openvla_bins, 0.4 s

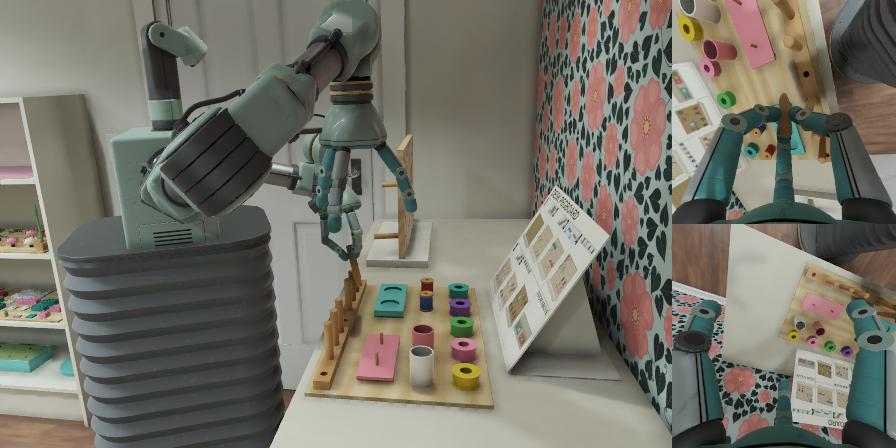R 29 -23 759, 5 96 27, 37 -26 89, 142, tips 0 -82 147, 71 41 147, -71 41 147. L 33 63 1130, 24 97 -1, -97 25 7, 11, tips 0 14 146, 11 -6 146, -12 -7 146. Base. Camera 530, -5 -96 -26

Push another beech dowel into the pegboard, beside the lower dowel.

128 128 128 128 128 128 255 128 128 128 128 128 128 128 128 128 155 82 174 85 129 96 0 128 128 128 128 128 128 128 128 128 128 128 128
